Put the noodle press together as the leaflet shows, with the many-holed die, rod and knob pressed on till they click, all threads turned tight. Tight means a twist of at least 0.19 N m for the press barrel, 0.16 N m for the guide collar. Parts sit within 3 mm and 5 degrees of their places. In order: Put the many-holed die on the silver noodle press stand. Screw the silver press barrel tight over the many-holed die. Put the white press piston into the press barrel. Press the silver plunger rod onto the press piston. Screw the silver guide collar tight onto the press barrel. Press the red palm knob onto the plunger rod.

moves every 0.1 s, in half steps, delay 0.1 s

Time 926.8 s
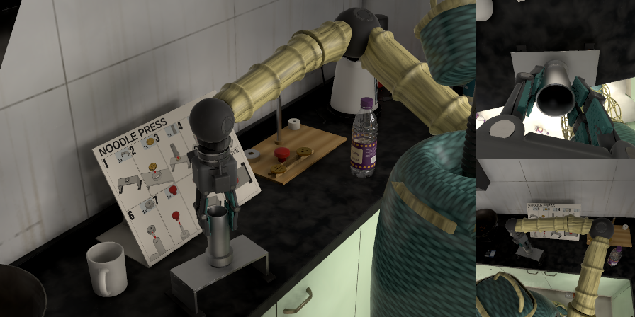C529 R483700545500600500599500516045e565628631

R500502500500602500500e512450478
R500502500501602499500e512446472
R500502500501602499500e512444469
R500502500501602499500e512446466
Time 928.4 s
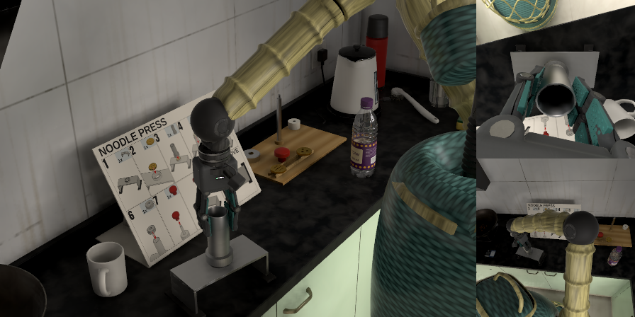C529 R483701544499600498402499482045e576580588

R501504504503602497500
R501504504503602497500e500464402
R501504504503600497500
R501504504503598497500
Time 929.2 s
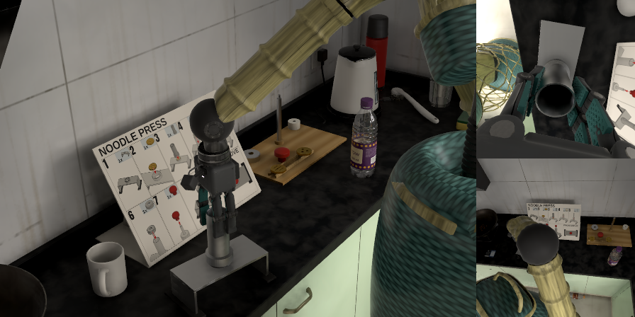C529 R483701544500600499453501588045e577570555

hold
hold
R501500501500500500500
hold
hold
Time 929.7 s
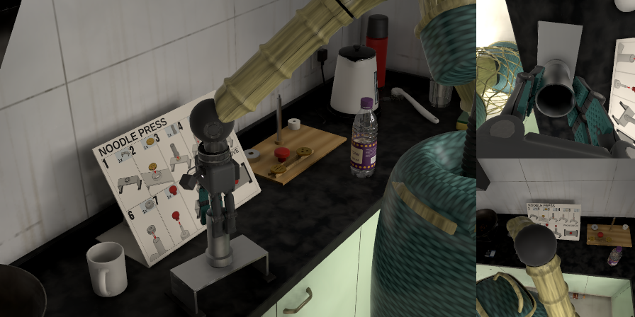C529 R483701544500600499454501589045e577570554

hold
R500500500500500500500
hold
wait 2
R501502501501498499510
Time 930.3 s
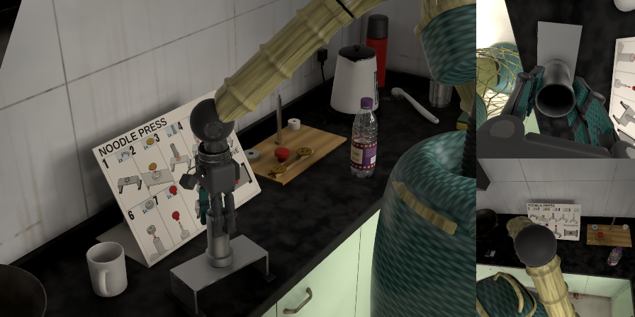C529 R483701544500600499455501589045e577570554

R500502503503490500500
R499502501503454500500
R500500500500416500500e500514581
R501500501499400499500e499524605
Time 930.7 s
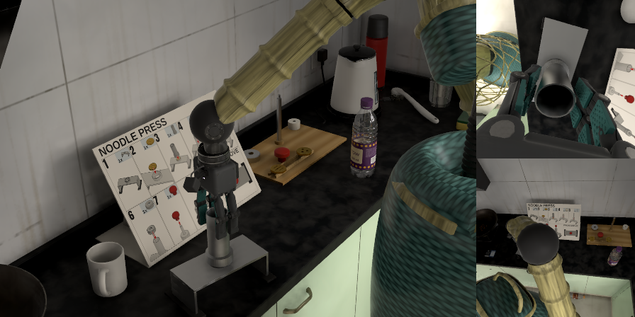C529 R483701544500600500427500568055e577571562

R501500501500400500500
R500500497500400500500e494534595
R499500496500398500500
R499500501499398499500e492544592
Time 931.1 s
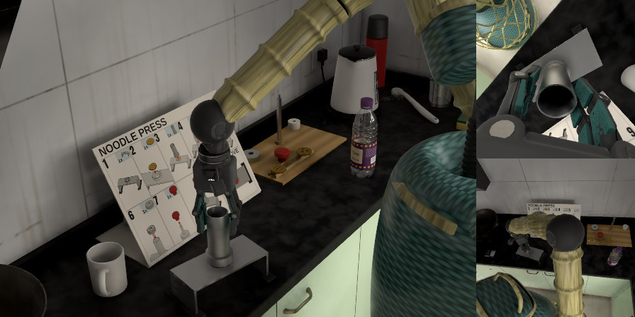C529 R483701545500600500400500497055e576578583

R500500500499398499500
R500500500500400500500e490552582
R501500499500400500500
R501500499500398500500e486556572
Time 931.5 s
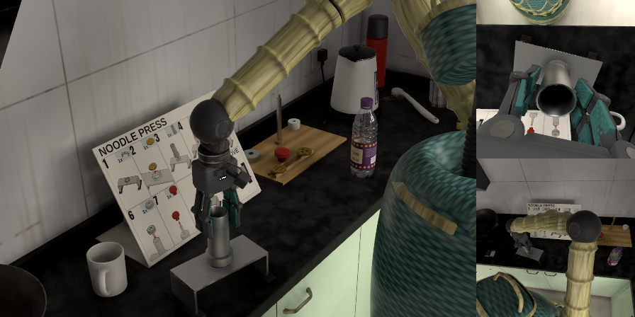C529 R483701545500600500431500427055e574590601

R499500499500400500500
R499502499499400499500e484560561
R499500499499400499500e486564558
R500500500500398500500e487562552
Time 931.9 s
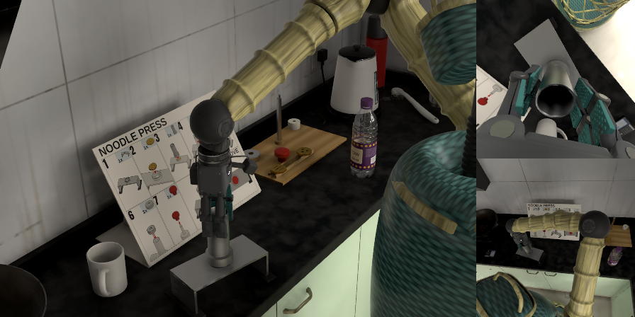C529 R483701545500600500502500400055e571603615

R500500500500398500500
R500500497500400500500e485556539
R500500497500398500500e484560538
R500500500500398500500e485558534
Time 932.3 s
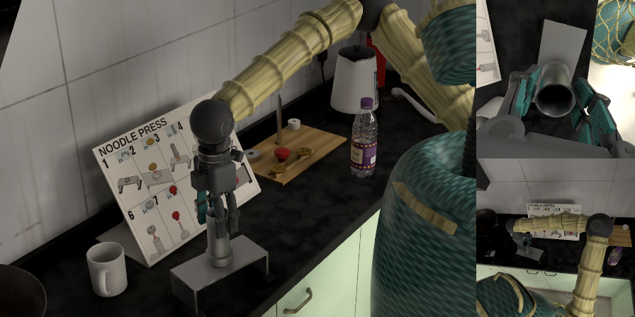C529 R483701545500600500572500431055e568615625

R500500500500398500500
R500500497500398500500e486554525
R500500497500398500500
R500500500500398500500e487550521
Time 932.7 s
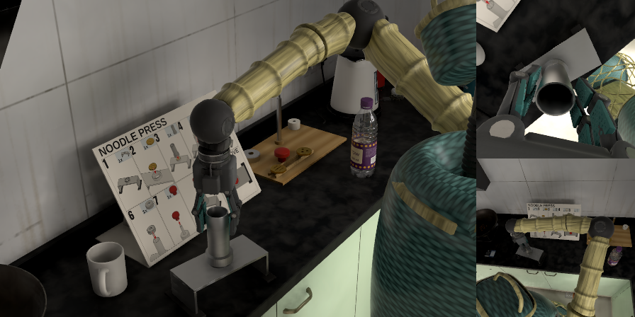C529 R483701545500600500600500502055e565627631

R500500500500402500500e486552520
R500502500500420500500
R500500500500442500460e493526507
R501498499501470499460
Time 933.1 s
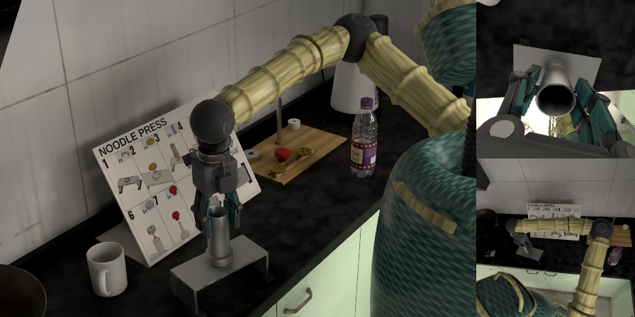C529 R483701545500600500581500559055e563636634

R499500499500498500460
R499500499500542500500e503482494
R500500500500580500500e509466489
R500500500500598500460e512454483
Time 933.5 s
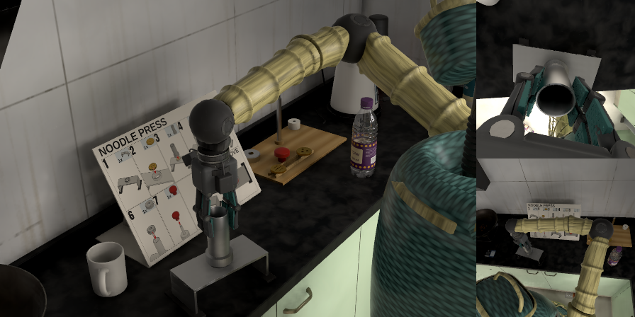C529 R483701545500600500594500534045e564632633

R500500500501602501490e514450480
R500500500501602501490
R500500500500602500490e513446473
R500500500500600500500e512450475
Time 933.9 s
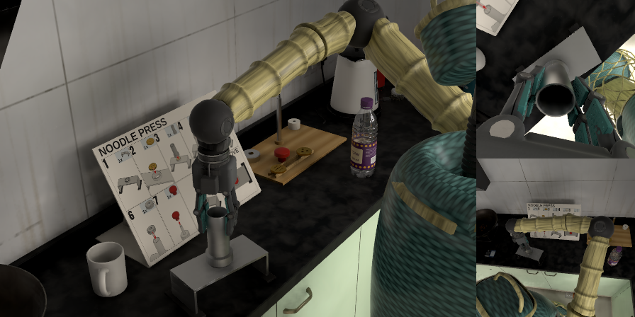C529 R483701545500600500591500458045e567621628

R500502500501602499500e512446469
R500502500503602500500e512444463
R500502500503600500500
R501502501501600501500e513442456
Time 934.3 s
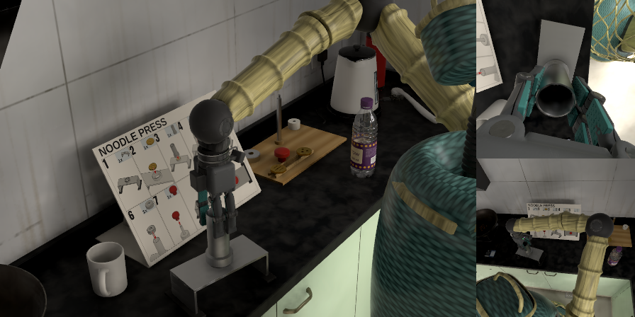C529 R483701545500600499536499407045e569609620

R501502501503602500500
R501502501501602499500e511440445
R501502501501602499500e511442442
R501502501503600500500e509442435
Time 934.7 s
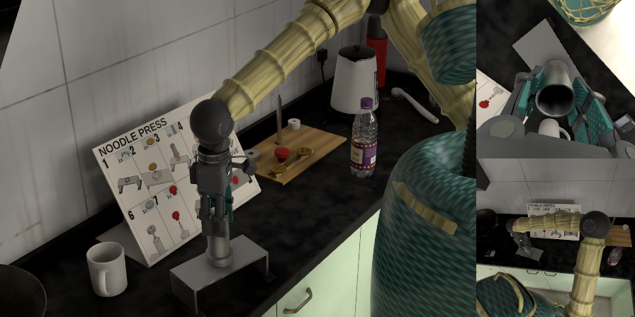C529 R483701545500600499460499409045e573596610

R501502501504602499500
R501502501503602497500e508444422
R501502501503600497500e508450422
R501502501501600499500
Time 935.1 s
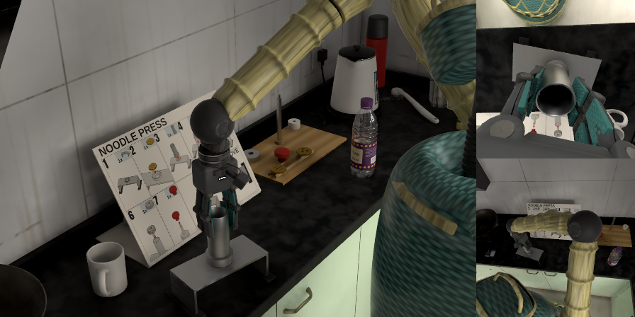C529 R483701545499600499407499463045e575584594

R501502501503602497500e504452410
R501502501503602497500
R501502501501600499500e503462405
R501502501503602500500e503468405
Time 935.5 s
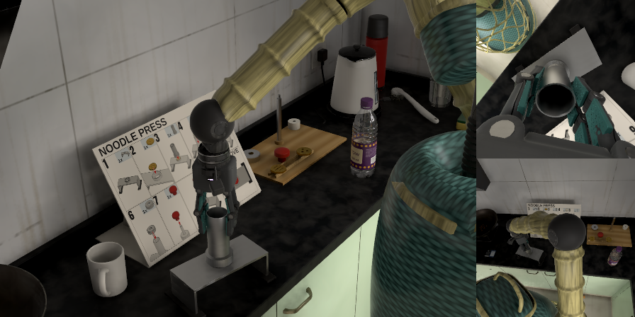C529 R483701544500600499408500539045e577575575

R501502501503598500500
R500502503503584500500
R500502503503564500500e500488428
R501502504503534500500
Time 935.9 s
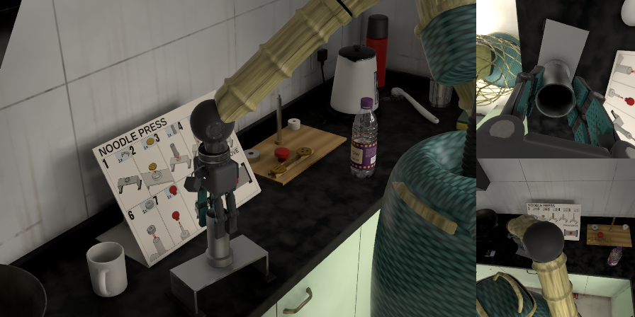C529 R483702544500600499449501586045e577570558

R501502504503512500500
hold
hold
R500500500500500500500
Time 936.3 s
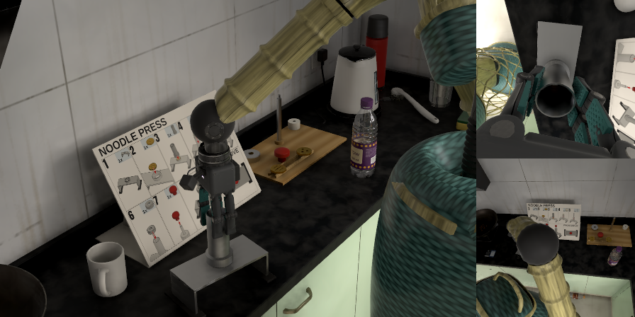C529 R483702544500600499454501589045e577570556

hold
hold
hold
R500500500500500500500
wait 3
R500500500501498499510
R501502501503488500500
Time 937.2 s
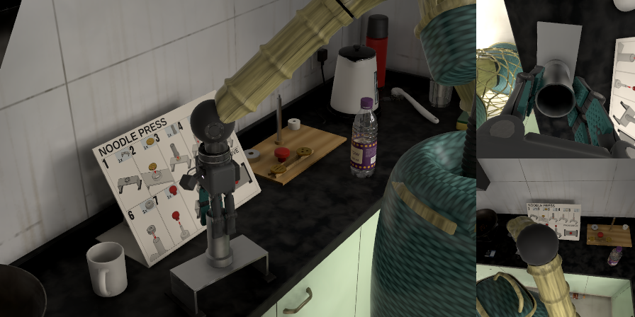C529 R483702544500600499455501589045e577570555

R501502501503454500500
R500500500501418499500e497516581
R500500500499400499500
R499500501499398499500e496530599
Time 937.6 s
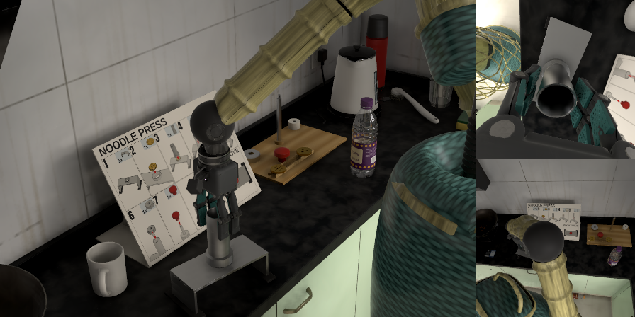C529 R483702544500600500421500562055e577573570

R500500497500398500500
R500500497500400500500e493540590
R500500500500400500500
R499500501499398499500e490550588
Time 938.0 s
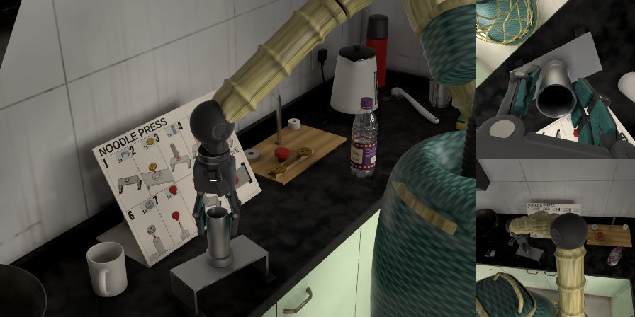C529 R483702544500600500401500488055e575582589

R501500499499398499500e488556585
R501500499500398500500
R500500500500400500500e488556568
R500498497500400500500
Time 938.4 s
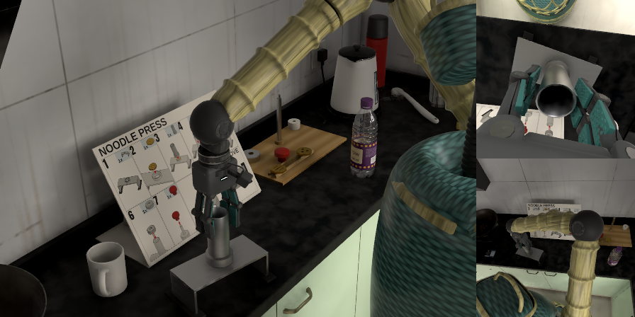C529 R483701545500600500438500421055e573594606

R499500499500398500500e485562559
R500500500500398500500
R500502500499398499500e484562549
R501500499501400499500e484560546
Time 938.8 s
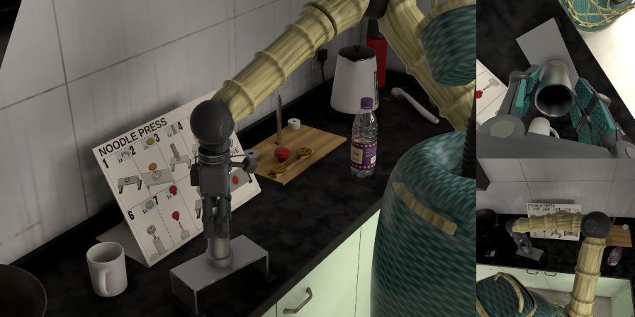C529 R483701545500600500512500401055e570607619

R499500499500398500500
R499500499500398500500e484556535
R501500499500398500500e484558532
R501500499500398500500e485556528
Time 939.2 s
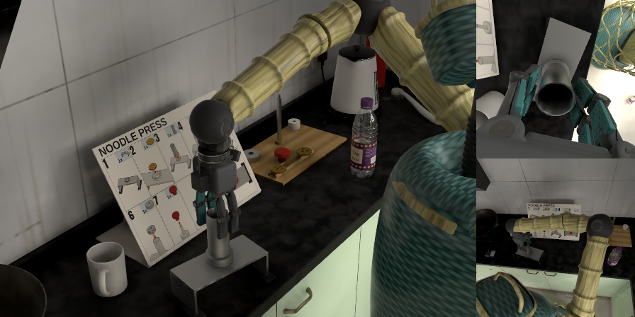C529 R483701544500600500579500438055e567620627

R499500499500400500500
R499500499500400500500e487550521
R501500499501398499500e486554522
R500500500501402499500
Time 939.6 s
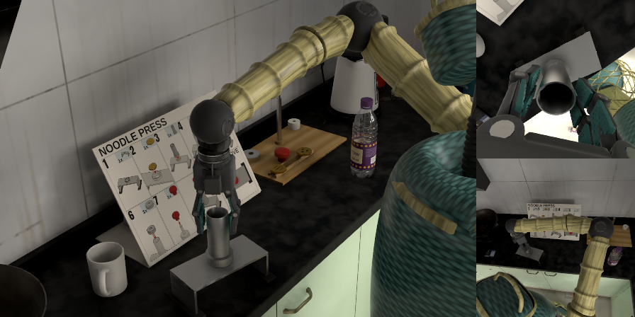C529 R483701544500600500599500511055e564631632

R500500500500420500500e491534511
R501500499500444500460
R500500500500470500460
R499500499500498500460e499506501
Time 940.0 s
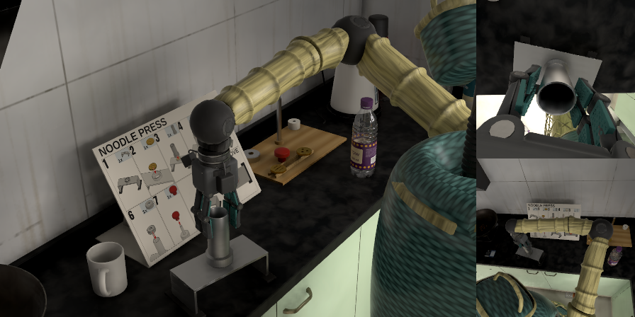C529 R483701545500600500579500561052e563636634

R499500499500542500460e501490496
R499500499500582500490
R499500499500598500490e512454483
R500502500500600500490e512456483
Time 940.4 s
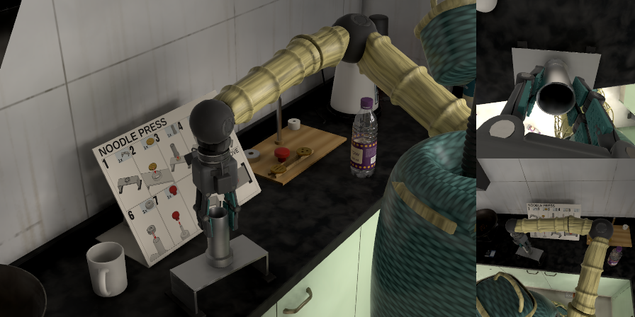C529 R483701545500600500597500525044e564630632

R500502500500602500500e512452480
R501502499501600501500
R501502499501600501500e512448472
R501502499500600500500
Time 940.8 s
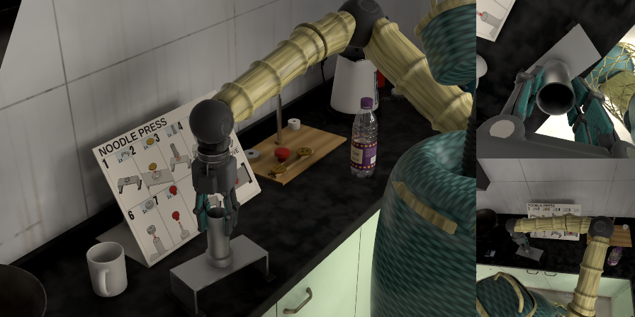C529 R483701545500600500587500451044e567619627

R501502499500600500500e512446466
R501504499501600499500e510446462
R501504499501600499500e512444458
R501504499503598500500e512444455
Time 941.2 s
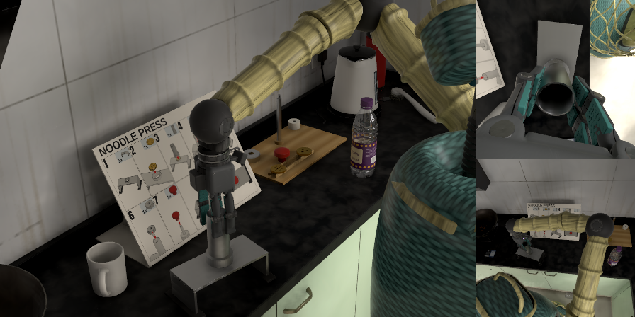C529 R482701545500600499528499404044e570607619

R501504499503586500500
R501504499501572499500
R501504499501556499500e505466468
R501504499503544500500
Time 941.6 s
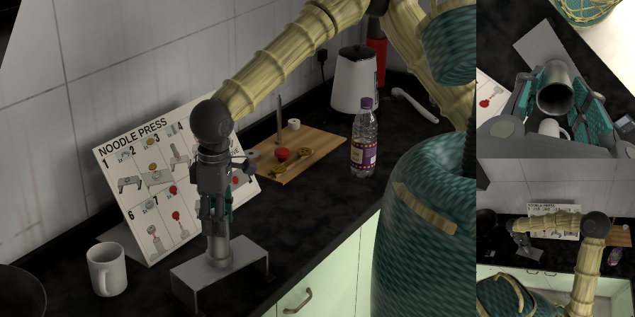C529 R483701545500600499467499405044e572598611

R501504499503534500500
R501504499501524499500
R501504499501512499500
hold
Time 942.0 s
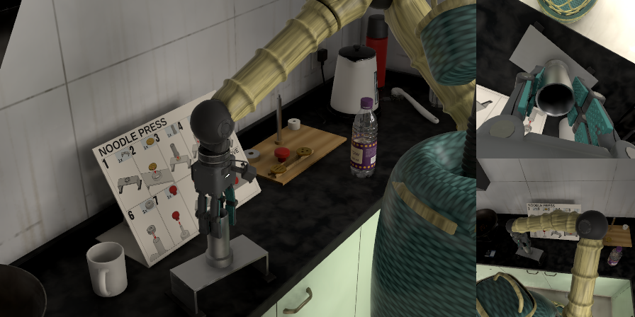C529 R483701545500600500447500415044e573594607

hold
R500500500500500500500
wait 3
R500500500500500500510
hold
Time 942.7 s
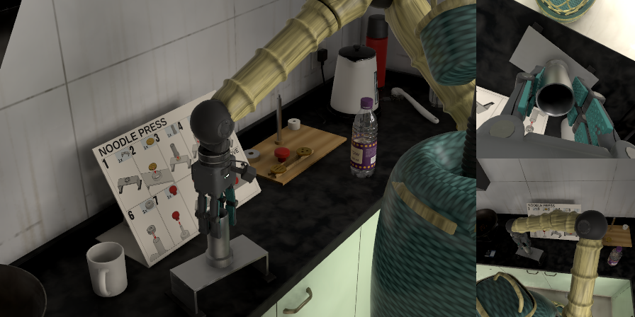C529 R483701545499600500447500415046e573594607

hold
hold
hold
R500492500
R501480499
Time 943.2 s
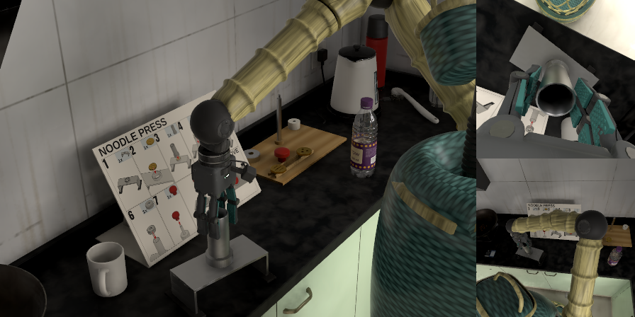C529 R483701545499600500447500415054e573594607

R501458499
R500440500e521486499
R503434514503492500500e530488510
R509442533504482501500e536492520
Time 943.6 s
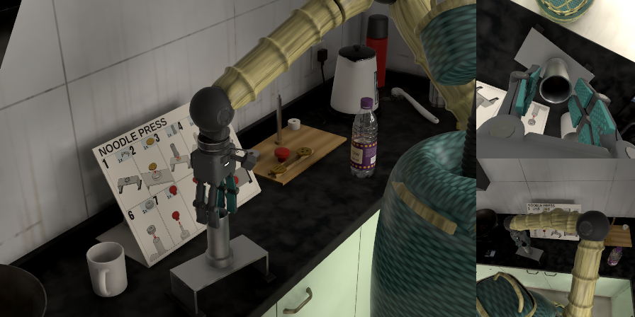C529 R483691545499600500448500415054e578591607

R516450557507474504500e549496533
R523456575510468504500e559502546
R526462587510464504500
R526470589510464504500
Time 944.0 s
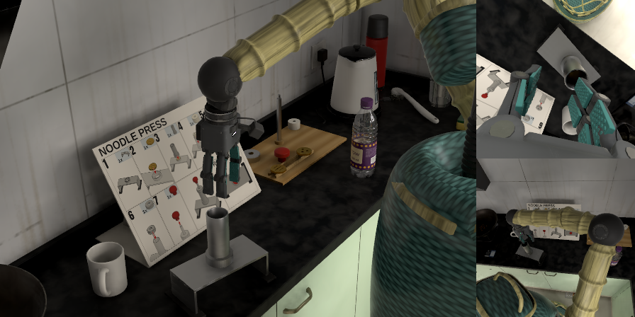C529 R487680559495600506467504406054e591591617

R526476592513466504500e563512548
R527478591514466503500e563516548
R527480594513466502500e563518545
R527482594513466502500e563520542
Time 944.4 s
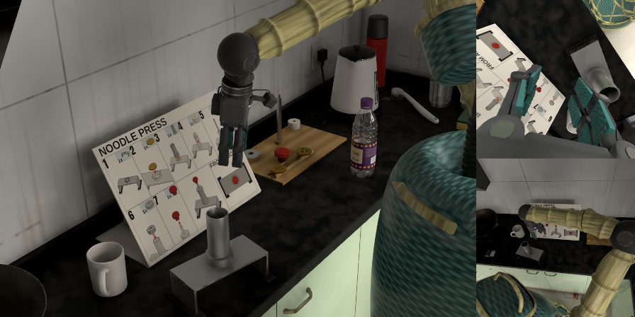C529 R493674579490599512493512401054e605595628

R528482595516466502500e565522540
R527484594516466502500e562524538
R526488592514466500500e560524536
R527490594516466499500e560526533
